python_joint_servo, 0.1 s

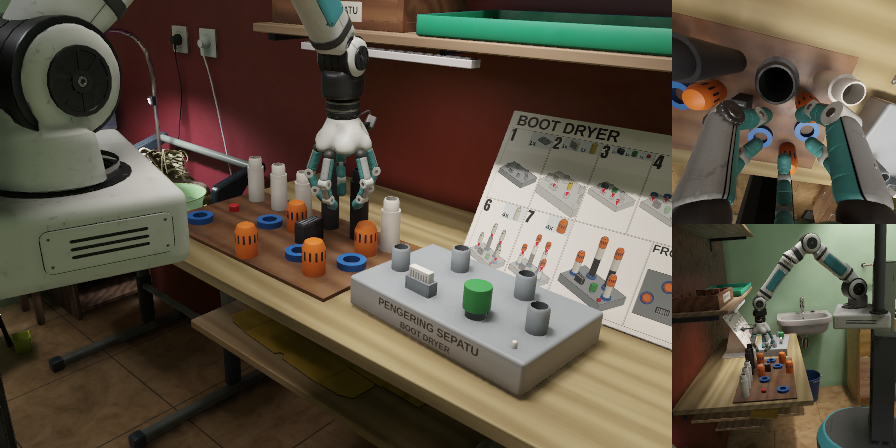R joints -26 38 101 0 39 142, 554 241 877, 2 1 -100, -44 -90 -2, 56, tips 0 -36 147, 34 -12 147, 22 29 147, -21 29 146, -35 -11 147. Torso joints 693. Base. Camera -1 -692 1254, 47 80 -37, 87 -50 1
arm.servo_j([-0.452, 0.671, 1.764, -0.003, 0.682, 2.480])
arm.gripper.move(0.056)
arm.move_thumb(0.000, -0.036, 0.147)
arm.move_index(0.034, -0.012, 0.147)
arm.move_middle(0.022, 0.029, 0.147)
arm.move_ring(-0.021, 0.029, 0.146)
arm.move_little(-0.035, -0.011, 0.147)
torso.move(0.693)
base.move(0.000, 0.000, 0.000)

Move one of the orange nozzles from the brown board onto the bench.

arm.servo_j([-0.438, 0.666, 1.756, -0.012, 0.699, 2.316])
arm.move_thumb(0.000, -0.036, 0.146)
arm.move_index(0.034, -0.012, 0.146)
arm.move_middle(0.022, 0.029, 0.146)
arm.move_ring(-0.021, 0.030, 0.147)
